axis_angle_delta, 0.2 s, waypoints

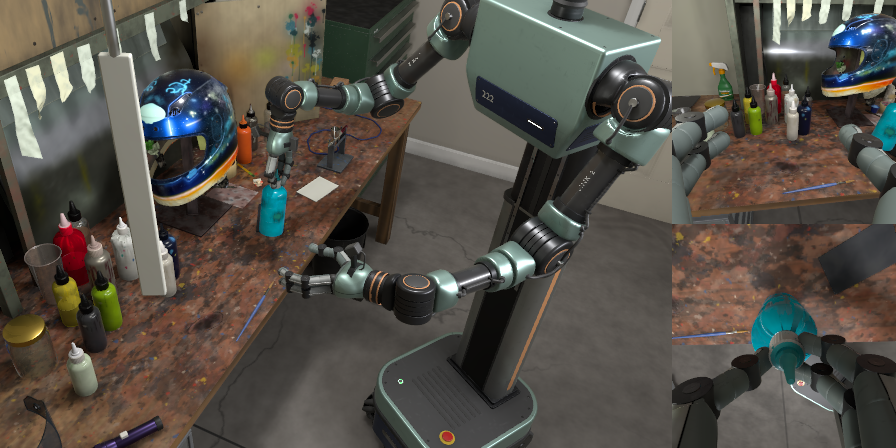R 477 -387 990, 10 5 -99, -83 -55 -11, 12, tips 0 -15 144, 12 18 147, -12 10 145. L 629 2 1084, 47 -87 -14, -88 -47 -5, 90, tips 0 54 146, 12 -52 147, -12 -53 146. Camera 1066 714 1845, -46 -64 -62, -84 53 7

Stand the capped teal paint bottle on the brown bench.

right position: -3.1 -3.9 -1.0; rotation: -0.18 0.27 -0.95 4.5; gripper: 0.0; thumb: 0.0 3.0 -1.7; index: 0.0 -3.3 -1.8; middle: 0.0 -1.7 -0.8
left position: 0.0 0.0 0.0; gripper: 9.0; thumb: 0.0 0.0 0.0; index: 0.0 0.0 0.0; middle: 0.0 0.0 0.0
